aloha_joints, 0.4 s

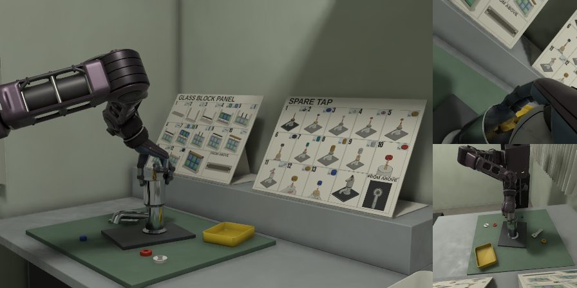R joints 112 30 -119 104 64 -66 94, 557 -85 958, 0 0 -100, 98 -19 0, 53, tips 12 7 104, 20 72 105, 5 72 105, -9 34 56, -18 33 50. Torso joints 622. Camera -186 -1143 1202, 67 74 -11, 74 -67 1
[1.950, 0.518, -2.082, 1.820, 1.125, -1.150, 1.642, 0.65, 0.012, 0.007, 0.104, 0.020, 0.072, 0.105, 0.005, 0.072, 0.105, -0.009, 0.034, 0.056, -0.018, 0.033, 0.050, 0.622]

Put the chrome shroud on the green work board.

[1.971, 0.522, -2.068, 1.821, 1.152, -1.163, 1.620, 0.44, 0.014, 0.028, 0.102, 0.019, 0.062, 0.104, 0.005, 0.062, 0.104, -0.009, 0.034, 0.052, -0.017, 0.033, 0.047, 0.622]
